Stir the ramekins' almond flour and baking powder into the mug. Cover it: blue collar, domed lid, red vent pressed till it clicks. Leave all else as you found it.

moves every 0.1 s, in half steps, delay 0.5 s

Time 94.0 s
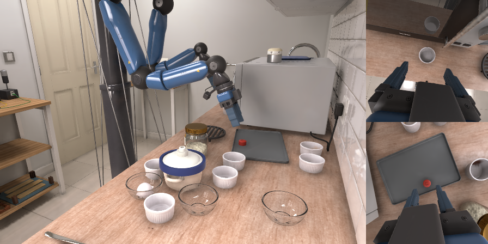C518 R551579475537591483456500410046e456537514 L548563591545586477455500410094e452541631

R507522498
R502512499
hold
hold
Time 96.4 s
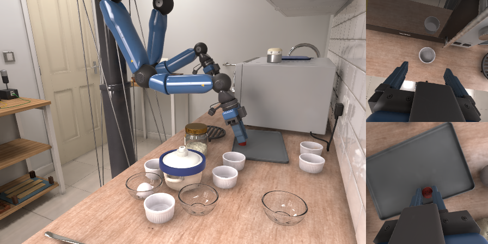C518 R555592473537591483456501410027e459535513 L548563591545586477455500410094e452541631

R431462417500518500500
R424466411500520500500
R424468411499520502500
R425468409499520502500
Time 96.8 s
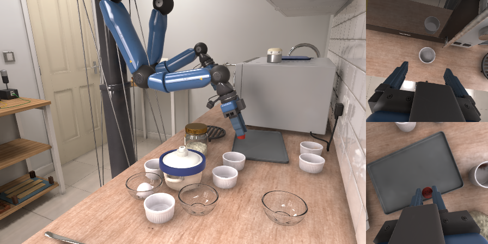C518 R551582468536591481453501412027e456536511 L548563591545586477455500410094e452541631

R425468409500520500500
R425466409500522500500
R424468411499522502500
R422472410499520502500
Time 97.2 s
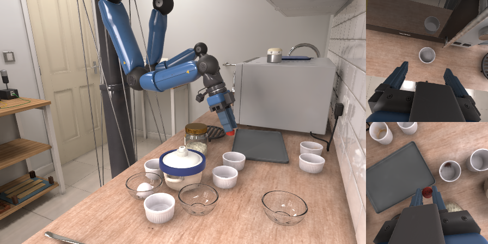C518 R535573450534591477441501419027e451537507 L548563591545586477455500410094e452541631

R424476411498520499500
R432484419498518499500
R443494433499516502500
R460500453499512502500
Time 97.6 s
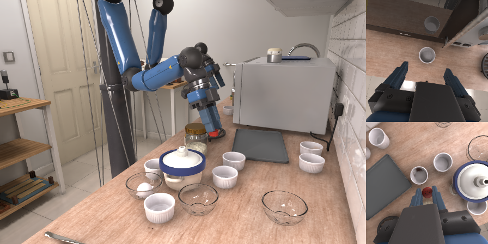C518 R518566430530591472429501430027e448537501 L548563591545586477455500410094e452541631

R475504472500506500500
R489502486
hold
hold
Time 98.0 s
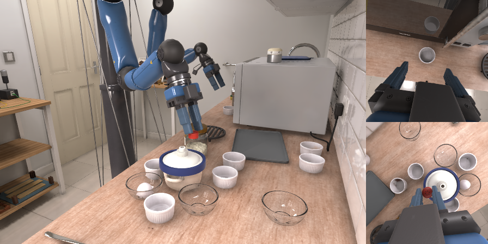C518 R501562410524591468419501441027e446535493 L548563591545586477455500410094e452541631

R499500502
hold
hold
R500502500
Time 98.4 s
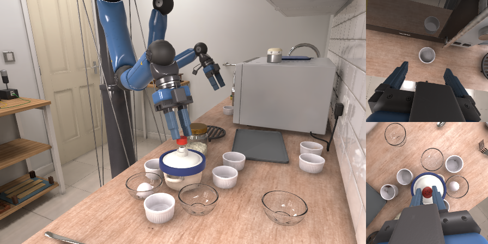C518 R497562406524591467417501444027e445534491 L548563591545586477455500410094e452541631

R499508502
R499512504499502502500
R501516504
R501518502
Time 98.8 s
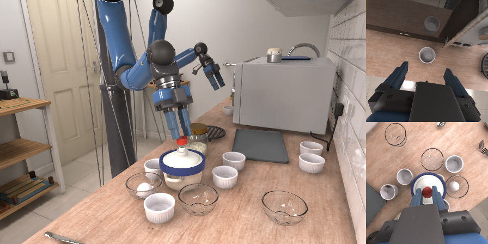C518 R497563407524591467417501444027e445534491 L548563591545586477455500410094e452541631

R499520502
R499520502
R500518500
R500520500
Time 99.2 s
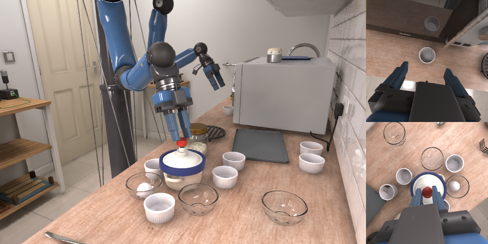C518 R497565407523592467417500444027e445534492 L548563591545586477455500410094e452541631

R500528500
R500534500
R500538500
R500534500
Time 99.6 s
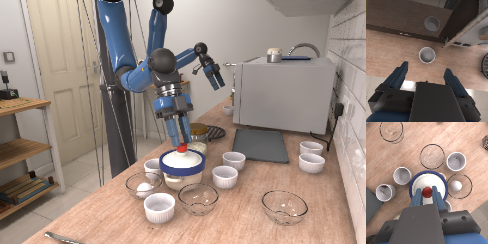C518 R497568407523591466417500444027e444535493 L548563591545586477455500410094e452541631

R500530500
R500524500
R500516500
R500510500
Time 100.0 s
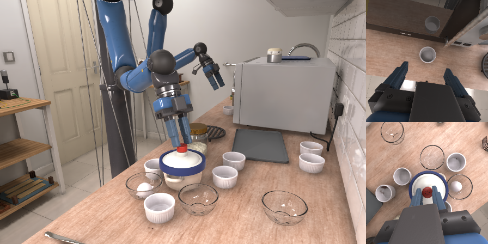C518 R497569407524590464417500444027e444535494 L548563592545586477455499410094e452541631

R500506500
hold
hold
R500500500500500500500
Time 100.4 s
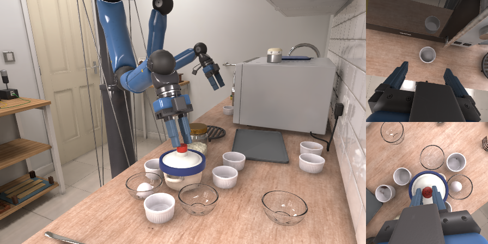C518 R497569407523591465417500444027e444535494 L548563591545586477455500410094e452541631

hold
hold
hold
hold
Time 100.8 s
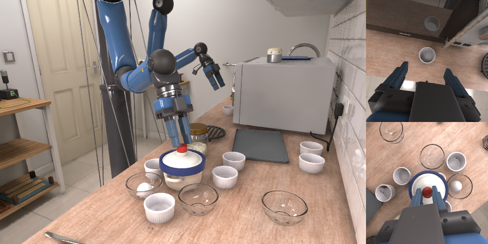C518 R497569407523591466417500444027e444535494 L548563591545586477455500410094e452541631

hold
hold
hold
R500500500500500500533
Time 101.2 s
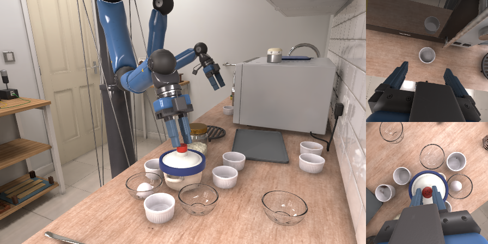C518 R497569407523591466417500444027e444535494 L548563591545586477455500410094e452541631

hold
hold
hold
hold
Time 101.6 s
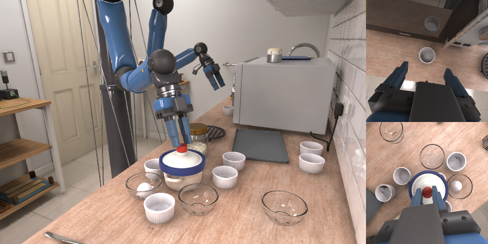C518 R497569407523591466417500444027e444535494 L548563591545586477455500410094e452541631

hold
hold
hold
R500498500
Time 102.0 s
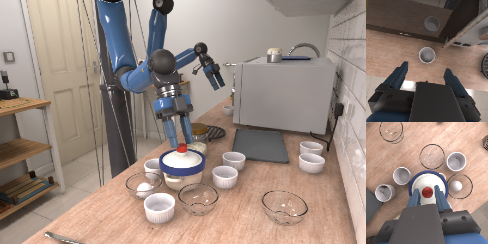C518 R497569407523591466417500444053e444535494 L548563591545586477455500410094e452541631

R499494502
R498486501
R494464498
R490440493500500500534
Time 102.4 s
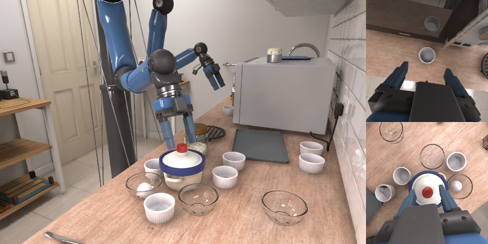C518 R497569407523591466417500444060e444535494 L548563591545586477455500410094e452541631

R483418480
R478406468
R477410458
R476426453
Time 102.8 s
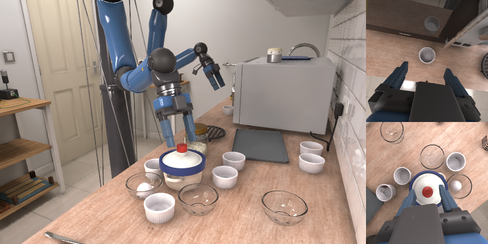C518 R497566408523591466417500444060e444535493 L548563591545586477455500410094e452541631

R482446463
R488466478
R497484491
hold
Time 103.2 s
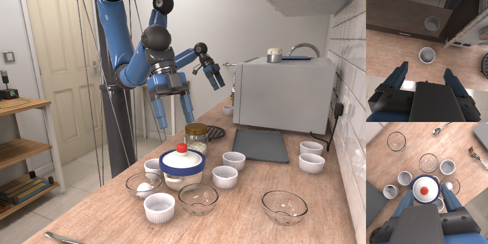C518 R493548402523591466417500444086e446530484 L548563591545586477455500410094e452541631

hold
hold
hold
hold
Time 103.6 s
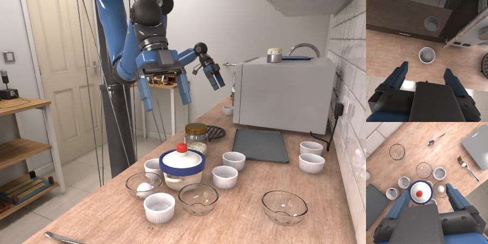C518 R489537395523591466417500444094e447525477 L548563591545586477455500410094e452541631

hold
hold
hold
hold
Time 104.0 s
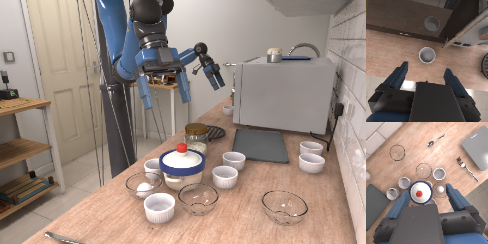C518 R490537395523591466417500444094e447525477 L548563591545586477455500410094e452541631

hold
hold
hold
hold
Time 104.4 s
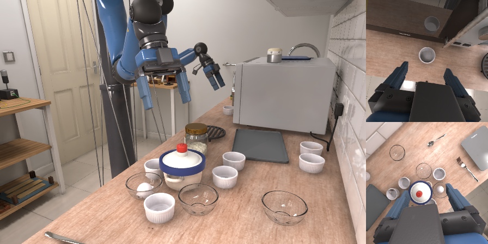C518 R490537395523591466417500444094e447526477 L548563591545586477455500410094e452541631

hold
hold
hold
hold
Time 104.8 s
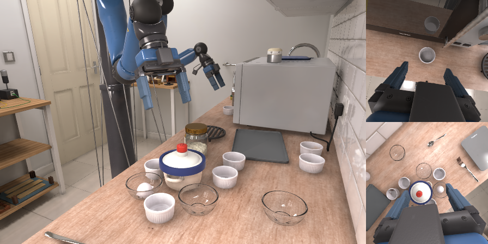C518 R490537395523591466417500444094e447526477 L548563591545586477455500410094e452541631

hold
hold
hold
hold
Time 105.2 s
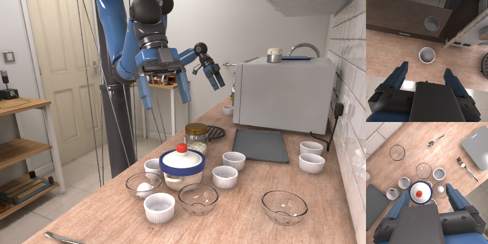C518 R490537395523591466417500444094e447526477 L548563591545586477455500410094e452541631

done
